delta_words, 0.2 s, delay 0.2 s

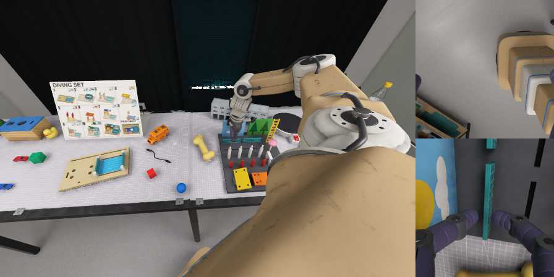R 125 565 580, -1 98 22, 6 22 -97, 13, tips 0 -15 146, 0 15 147. L -523 249 -107, 0 100 0, 64 0 77, 126, tips 0 75 146, 0 -74 147. Base. Head -50 45. Camera 1383, 0 71 71, 100 0 0

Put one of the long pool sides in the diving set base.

R down 27 away 2 tipaway 0t500501500i500500500 L right 0 tipaway 0 B500500500 E501500
